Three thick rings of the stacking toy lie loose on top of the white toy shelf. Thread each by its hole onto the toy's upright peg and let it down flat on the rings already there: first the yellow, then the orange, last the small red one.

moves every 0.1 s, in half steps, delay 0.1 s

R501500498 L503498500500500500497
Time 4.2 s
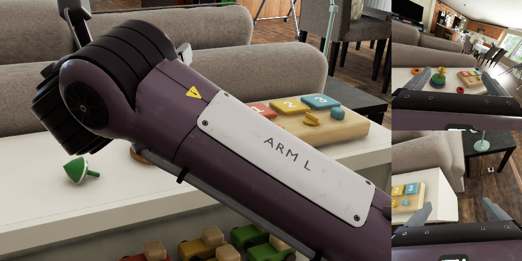C525 R663555517461573556589513545110e752519442 L481542401515507599595473487110e546555313

L503504510497498500500
L502512527492496501500
R503498500 L504524554484494501500
L506536578478490498500
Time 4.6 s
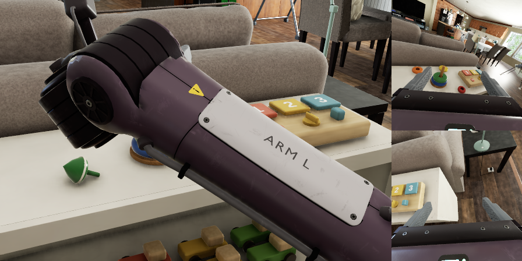C525 R663556517461573556589513545110e752519442 L482545406513512598596473490107e545556314

L504542589476488499500e477508517
L505546592473488499500e466500521
L506546593472488501500e460488522
L506546593472486501500e452478526
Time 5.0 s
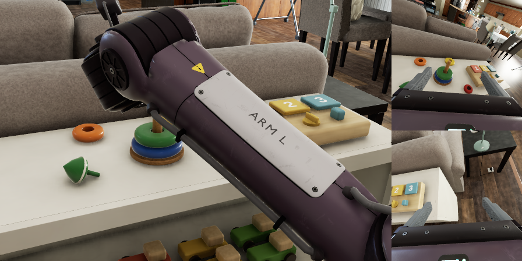C525 R663555517461573556589513545110e752519442 L482555426506531595596471504107e540557317

L505546592472486501500e444468533
L505546592473486499500e437458542
L505546592473486499500e433454554
L505546592472488501500
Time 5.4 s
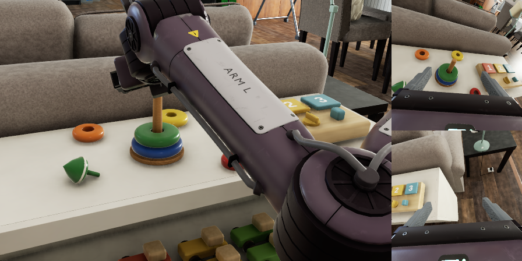C525 R663555517461573556589513545110e752519442 L483565447497550586594473519107e528550325

L505546592472488501500
L506548591473486499500
L506548591473486499500
L507548589472488501500
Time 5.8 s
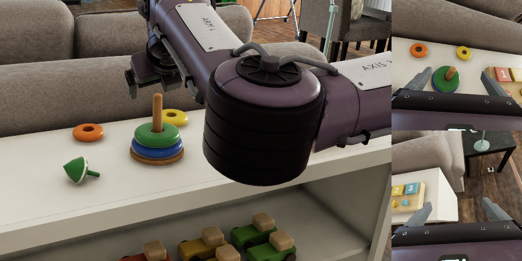C525 R663555517461573556589513545110e752519442 L484576467489567573592478533107e513537342

L507546589472488501500
L507546589472486501500
L505548588472486501500e497450654
L505548588473488499500
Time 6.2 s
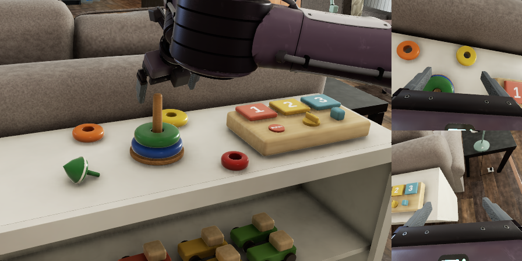C525 R663555517462573556589512545110e752519441 L485587488483581555588487546107e505524371

L505546585474488500500
L506548581474488500500
L507542566477490500500
L507534546484494501500
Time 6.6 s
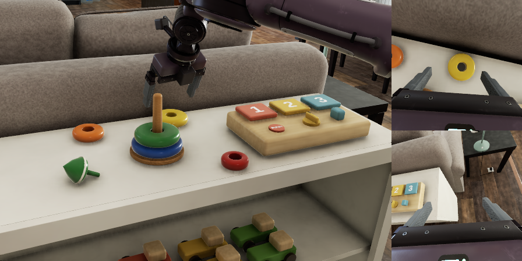C525 R663556517462573556589513544110e752519441 L486599508479592534583498556107e514520412

L503522522
L499506504499498502500
L500500497
hold
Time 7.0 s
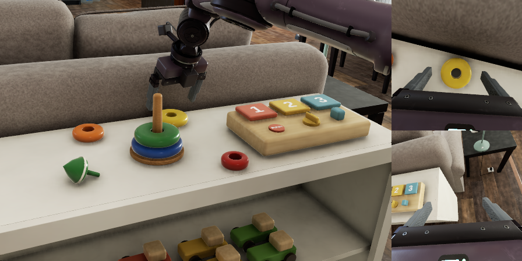C525 R663555517461573556589513545110e753519441 L486602511478593531582500557107e517522418

hold
hold
hold
L501496496
hold
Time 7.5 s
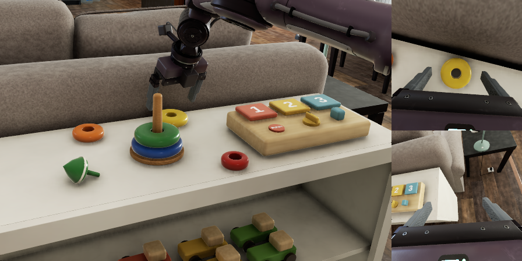C525 R663555517461573556589513545110e752519441 L486602511478593531582500557107e517522418

hold
L500498497
hold
L500502497
L501512498
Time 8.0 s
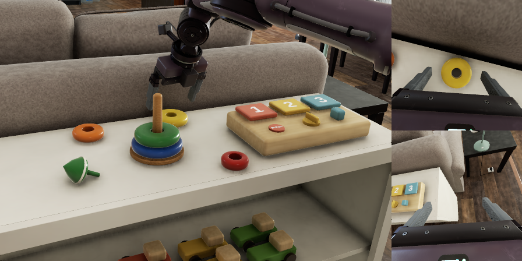C525 R663555517461573556589513545110e752519441 L486602511478593531582500557107e517521418

L502524501
L502532501
L501536498
L500530497
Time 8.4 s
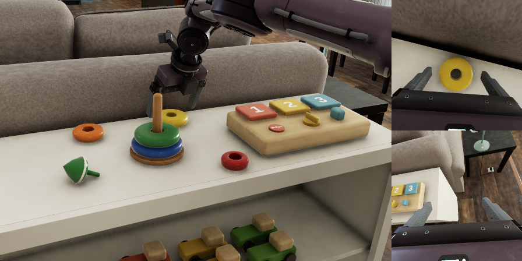C525 R663555517461573556589513545110e752519441 L486608511478593531582501557107e517524419

L500522497
L501510498
hold
hold
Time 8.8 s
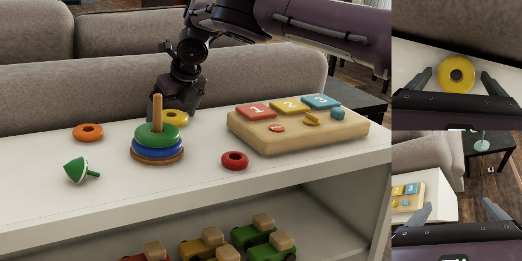C525 R663555517461573556589513545110e752519441 L486612511478593531582501557107e517527420

L500498497500500500460
L500498497500500500460
L501498498501500498460
hold
L500500497500500500460
L500500497500500500460
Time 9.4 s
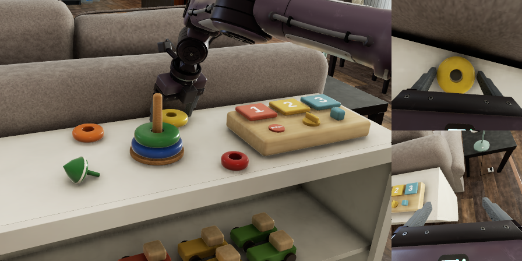C525 R663555517461573556589513545110e752519441 L486612511479593531582500557083e517527419

L500498497500500500490
L500488497500500500490
L500468497500500500490
L500442490500498500500
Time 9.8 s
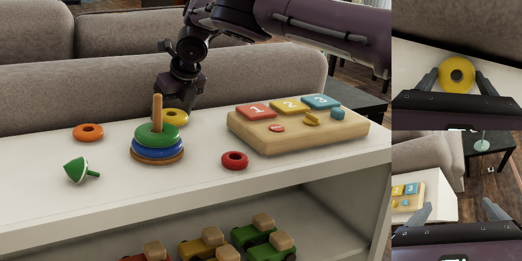C525 R663556517461573556589513545110e752519441 L486610511479593531582500557081e517526419

L498420476500494500500
L495410461500492500500
L494412445500492500500
L491422433500492500500e481458443
